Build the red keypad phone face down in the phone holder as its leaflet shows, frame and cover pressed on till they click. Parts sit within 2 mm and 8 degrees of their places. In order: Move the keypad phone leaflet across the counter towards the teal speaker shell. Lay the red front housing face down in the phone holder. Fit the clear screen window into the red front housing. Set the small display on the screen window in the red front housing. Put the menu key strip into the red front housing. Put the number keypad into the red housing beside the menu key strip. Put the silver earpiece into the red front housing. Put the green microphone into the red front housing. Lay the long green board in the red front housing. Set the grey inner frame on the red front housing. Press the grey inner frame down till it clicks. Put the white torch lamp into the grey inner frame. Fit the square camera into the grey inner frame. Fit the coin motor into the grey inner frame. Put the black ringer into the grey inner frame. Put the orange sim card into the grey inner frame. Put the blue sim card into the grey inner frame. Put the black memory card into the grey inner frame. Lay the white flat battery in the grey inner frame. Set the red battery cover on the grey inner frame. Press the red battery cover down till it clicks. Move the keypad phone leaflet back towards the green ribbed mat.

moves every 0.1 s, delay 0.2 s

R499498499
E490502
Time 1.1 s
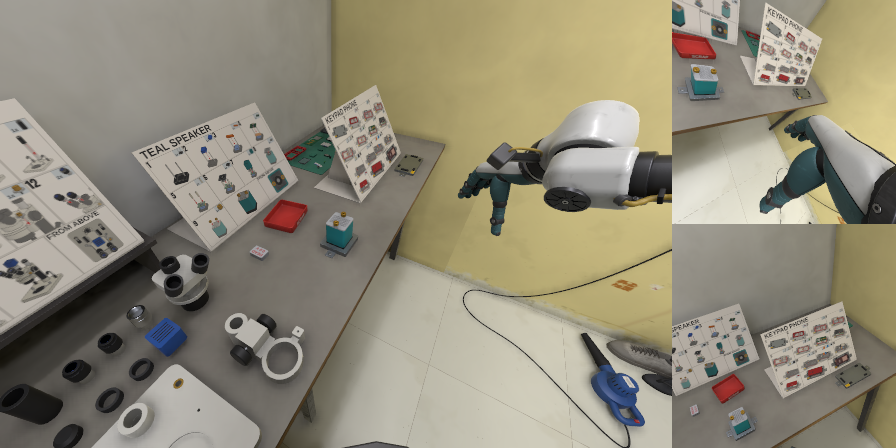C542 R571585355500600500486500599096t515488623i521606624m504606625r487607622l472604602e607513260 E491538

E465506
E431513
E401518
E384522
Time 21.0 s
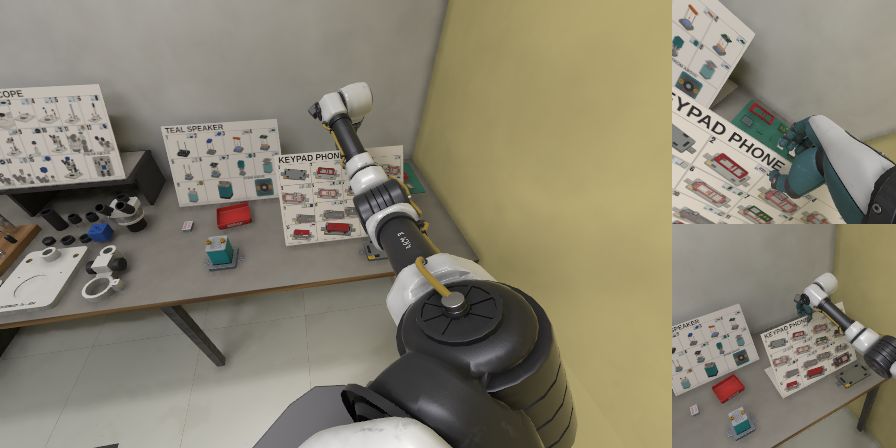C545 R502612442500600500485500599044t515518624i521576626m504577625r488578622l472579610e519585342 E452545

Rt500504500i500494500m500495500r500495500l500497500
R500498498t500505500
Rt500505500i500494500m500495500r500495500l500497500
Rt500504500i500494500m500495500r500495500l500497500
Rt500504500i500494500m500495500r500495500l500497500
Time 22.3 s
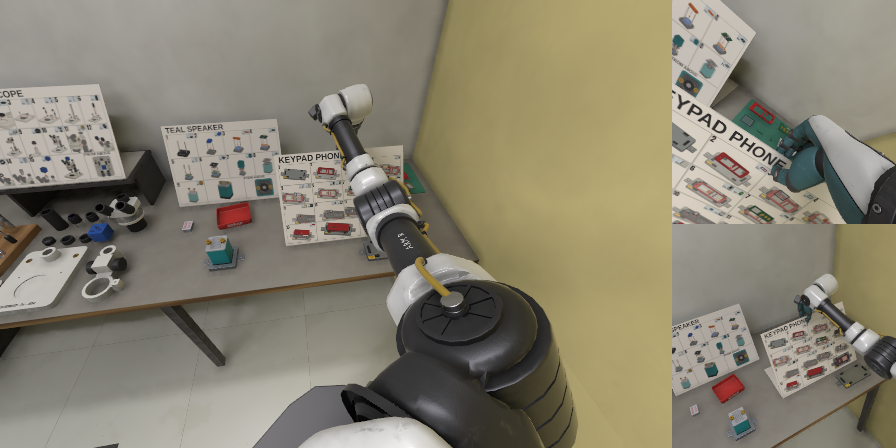C545 R502612442500600500485500599014t515529625i521556626m504560625r488561622l472566610e519585342 E452545

Rm500495500r500494500l500494500
Rm500495500r500494500l501493499
Rt500506499i500499499m500499499l501494499
Rt501517496i499493498m500497498
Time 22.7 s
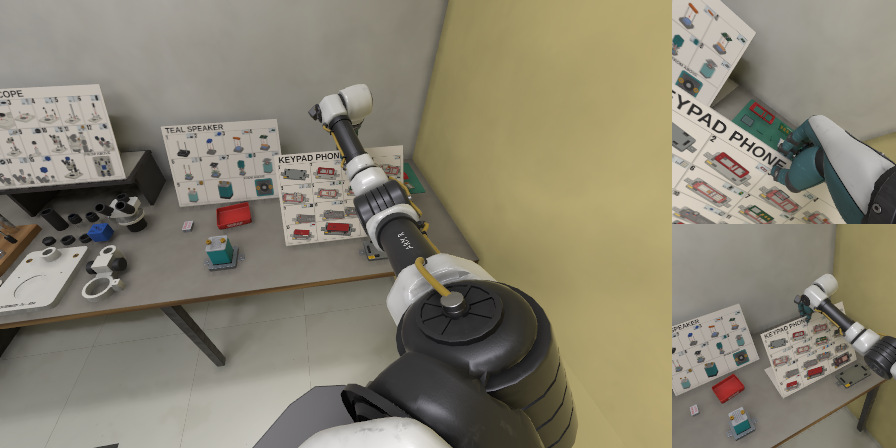C545 R502612442500600500485500599009t515528624i521550625m504553626r488553622l472557609e519585342 E452545

Rt502523493i499490496m500496497r500496500l500494500
Rt502518494m500497498l500499500
Rt502518494i499489495m500497499r501496498l501498499
Rt502520494i499489496r501495498l502496499
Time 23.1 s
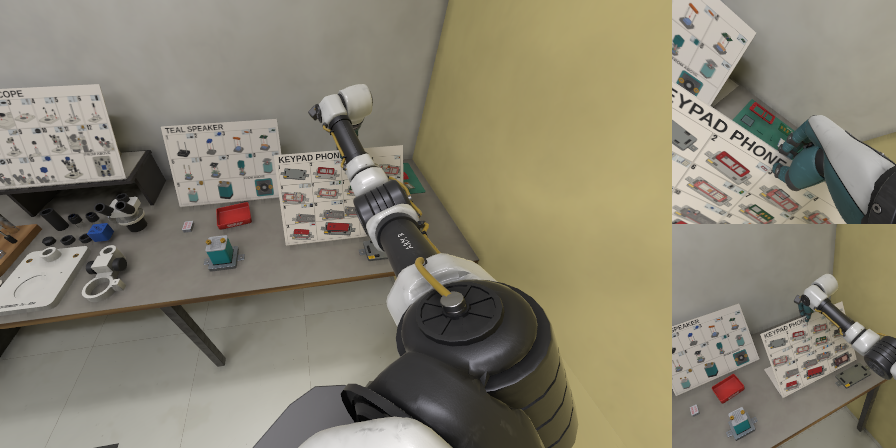C545 R502612442500600500485500599002t515533624i521549625m504550623r487550623l472554610e519585342 E452545

Rt502521493l501498499
Rt502522492i499487494r500496498l501498499
Rt502523491i499485493r501496498l500498499
Rt502524490m500498499l500499500
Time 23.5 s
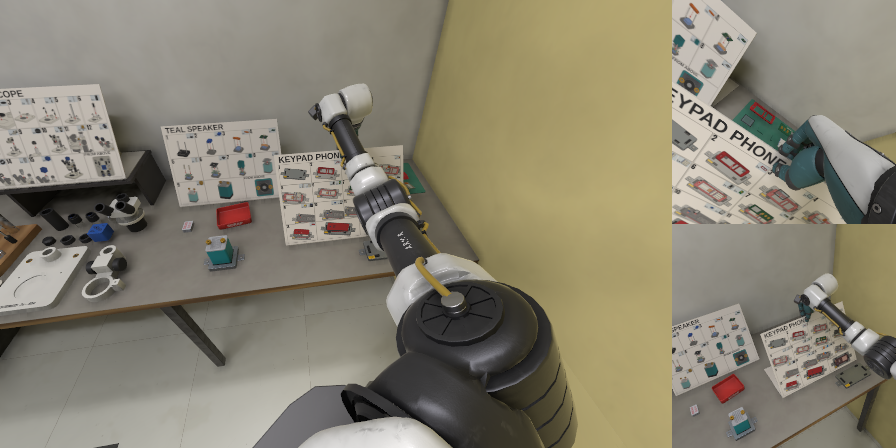C545 R502612442500600499485501599001t515533624i519548625m504549623r487549622l473553609e519585342 E452545

Rt503525490m500497499r501495498
Rt503526490i501485494l501498499
hold
Rt504528488i500483492m501497498
R501497495
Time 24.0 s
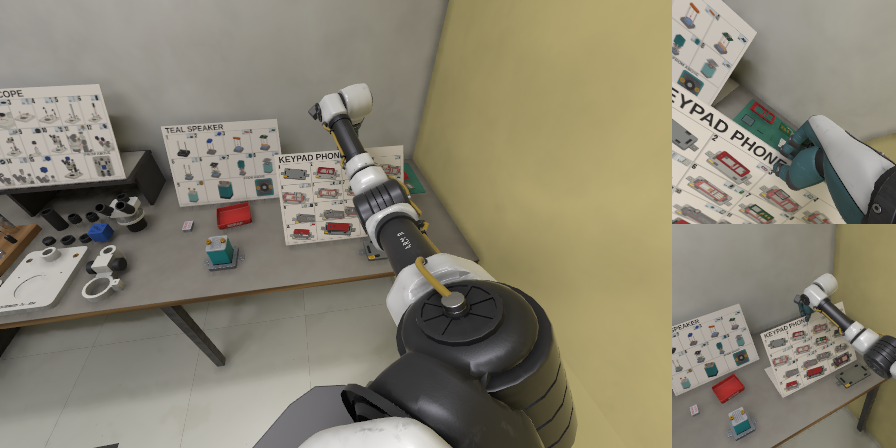C545 R502612442500600499485501599001t515533624i521549625m504549624r487548622l472553609e519585342 E452545

R501495490t503530487i498483492r501495497
R502492483t503531486m500497498
R503489478t503532485i497482491m500496498
R504489475
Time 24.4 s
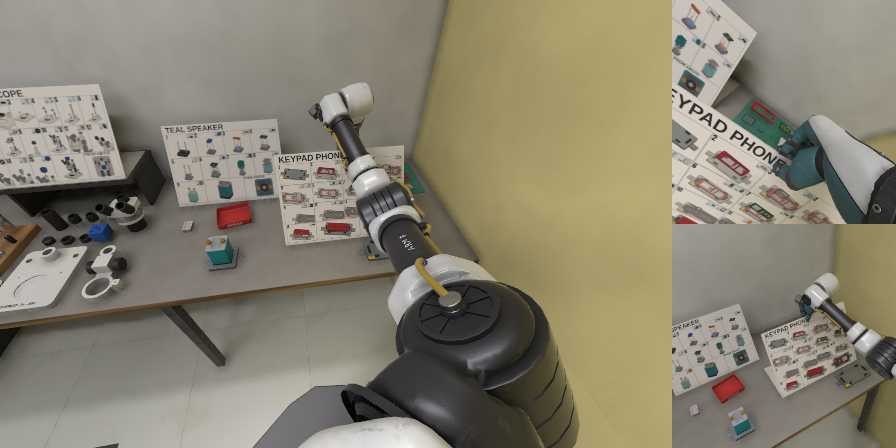C545 R503611439500600499485501599000t515534624i521548625m504549623r487548622l472553609e523588341 E452545

R504489474
R504490474
R504491474
R504491473
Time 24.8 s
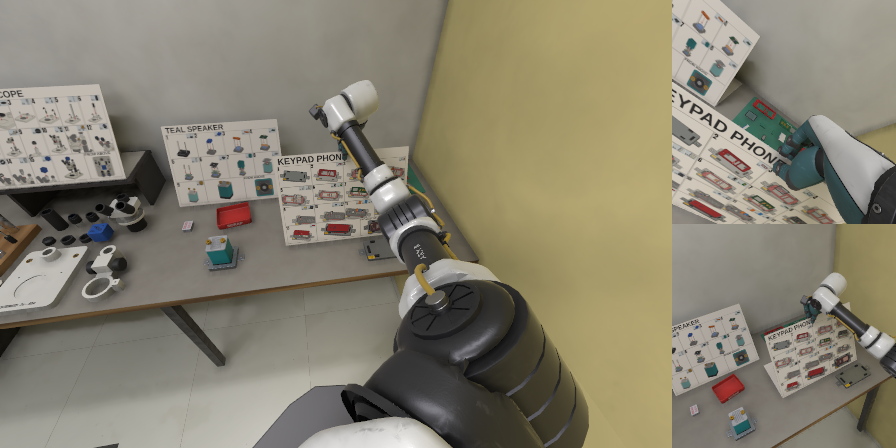C545 R504607430500600500485500599000t515534624i521547624m504548623r487548622l473552608e535592337 E452545

R504490473
R503487477
R502482484
R500478491t504534484i497480489m500494498
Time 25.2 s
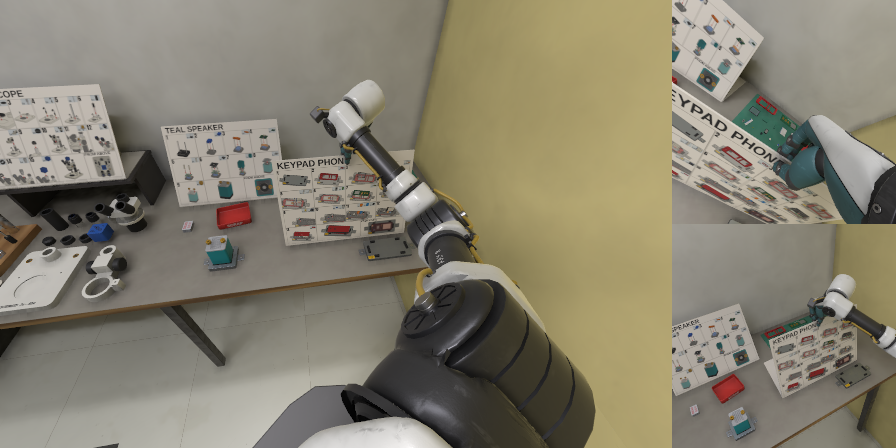C545 R506603419500600500485500599000t515535623i522547625m504548623r487547621l473552608e549591334 E452545

R498477495
R496480497500497500500
R495486497500493500500
R494492497500488500500
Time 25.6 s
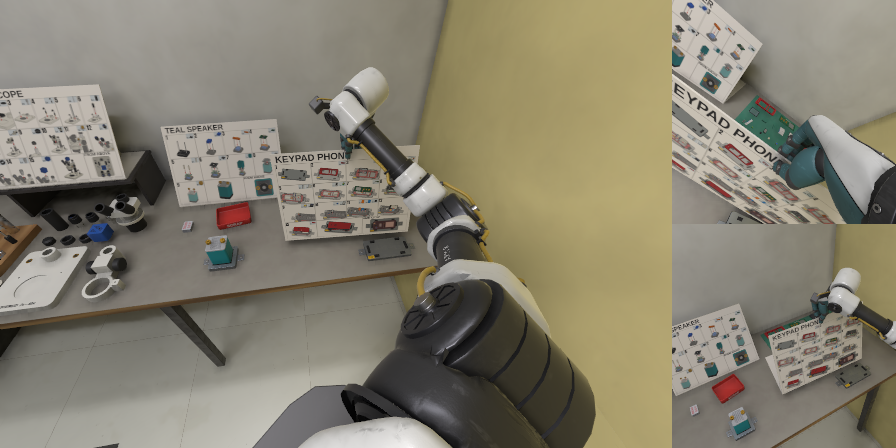C545 R505596417500600500484500599000t515535624i521548625m503547624r487546621l473552608e549588335 E452545

R494494496500485500500
R493496495500484500500i497478488
R491496495500483500500
R490497495500483500500
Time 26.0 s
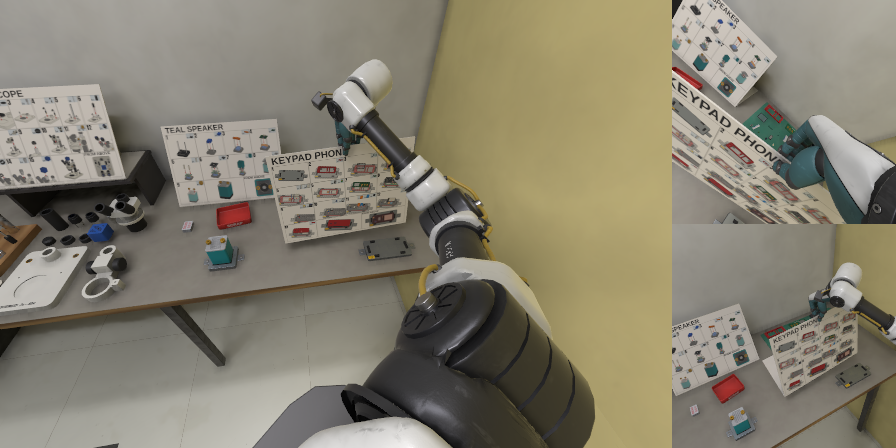C545 R502595416500600500465500594000t516535624i521548625m503547624r487546621l473552608e551586336 E452545

R490497496500483501500
R490497496500484501500
R489497495500484501500
R488497495500484500500
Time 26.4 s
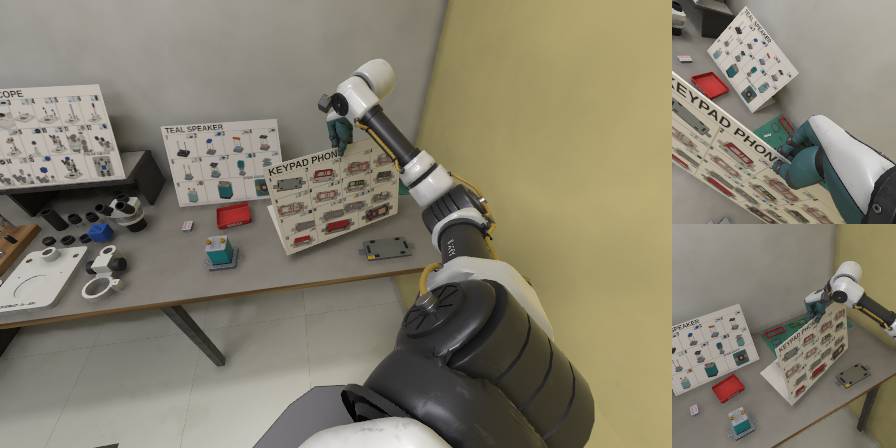C545 R499594415500600500444500583000t516535624i521548625m503547624r487546621l473552608e551584336 E452545

R486497495501484500500
R484497495501484500500
R484498495500483500500
R484497495500483500500t503533485m501494497r501498499
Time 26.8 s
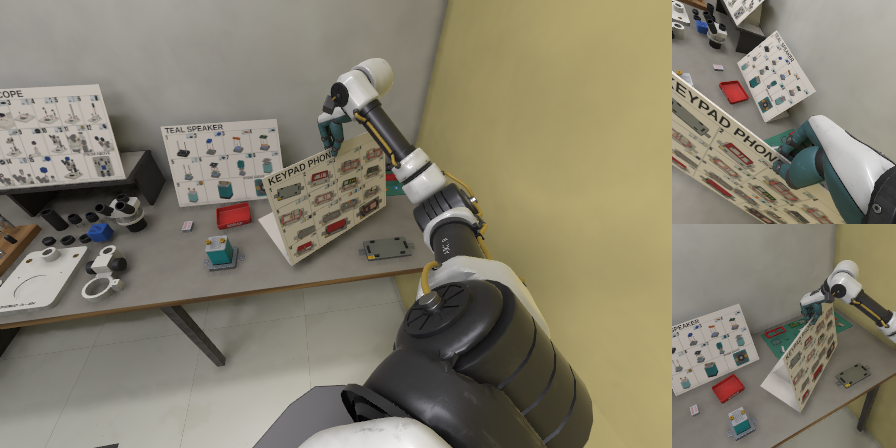C545 R493595414500600500426500567000t516535624i521548625m503547624r487546621l473552608e546585338 E452545

R484497495500483500500
R484497495500484500500
R484497495500484500500
R484497495500484500500
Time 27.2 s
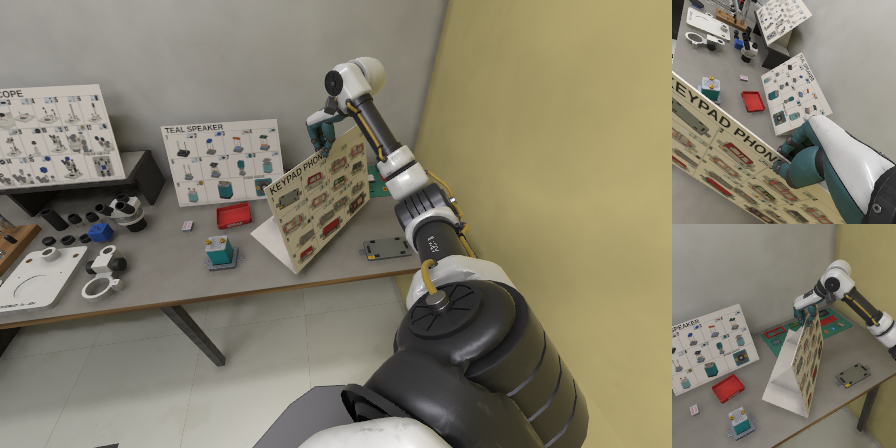C545 R485595412500600500411500545000t515535624i521548625m503547624r488547621l473552608e537586340 E452545

R482497495500484500500
R480497495500484500500
R478497495500484500500
R477497494501484500500
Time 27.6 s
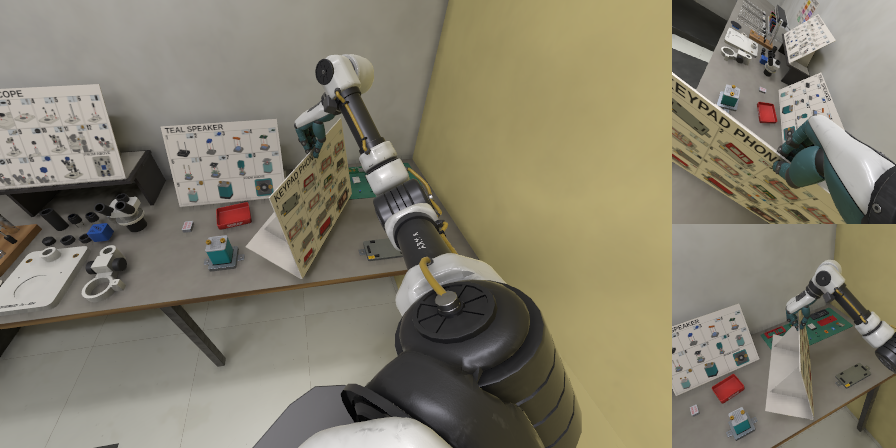C545 R479595411500600500403500526000t516535624i521548625m503547624r488547621l473552608e526584342 E452545

R477497494501483500500t502533484i497477488m502493496r500498499
R478497494500483500500
R478497494500483500500
R481501494500486500500
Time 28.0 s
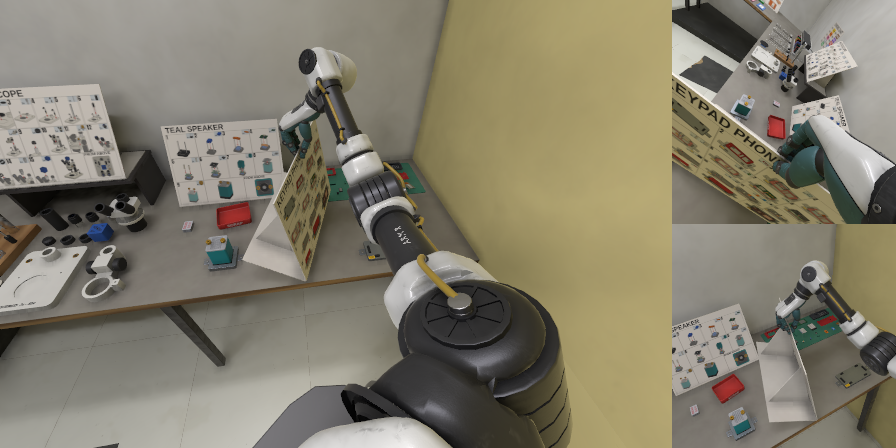C545 R469595410500600500400500501000t515535624i521547624m504547624r487547621l473552608e513579343 E452545

R486507495500490500500
R492514496501495500500
R495518497501498500500
R494516497
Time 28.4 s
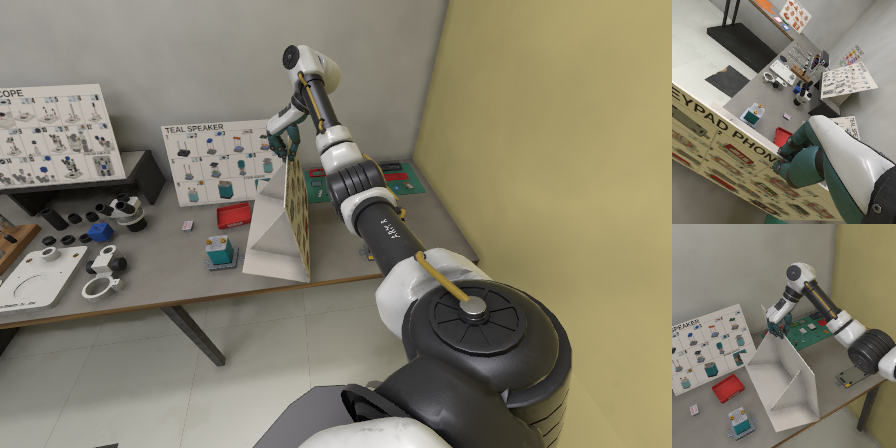C545 R463598409500600500401500486000t515535624i521547624m504547624r487547621l473552608e506576343 E452545

R490511496
R487506495
R485503495
R484504495
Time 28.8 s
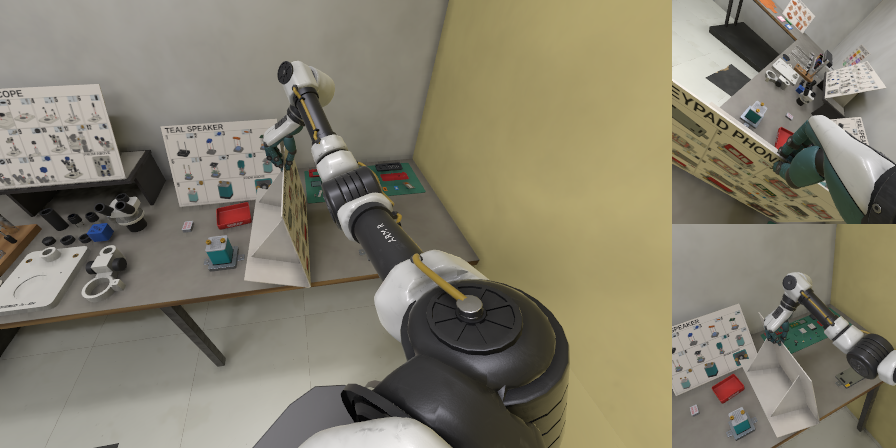C545 R458604409500600501401500486000t515535624i521547624m504547624r487547621l473552608e503578342 E452545

R485505495
R485505495
R485506495
R484507494
